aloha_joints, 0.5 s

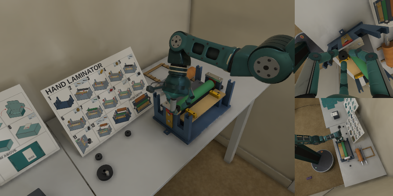R joints -34 38 51 30 -102 68, 462 298 157, 12 -7 -99, 84 -52 14, 32, tips 0 -24 152, 21 12 152, -21 12 152. Torso joints 828. Base. Camera -73 472 695, 75 -9 -66, -18 -98 -7
[-0.590, 0.661, 0.894, 0.517, -1.775, 1.192, 0.22, 0.000, -0.024, 0.152, 0.021, 0.012, 0.152, -0.021, 0.012, 0.152, 0.828, 0.000, 0.000, 0.000]

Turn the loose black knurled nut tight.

[-0.664, 0.808, 0.605, 0.020, -1.969, 0.035, 0.23, 0.000, -0.025, 0.152, 0.021, 0.012, 0.152, -0.021, 0.012, 0.152, 0.828, 0.000, 0.000, 0.000]
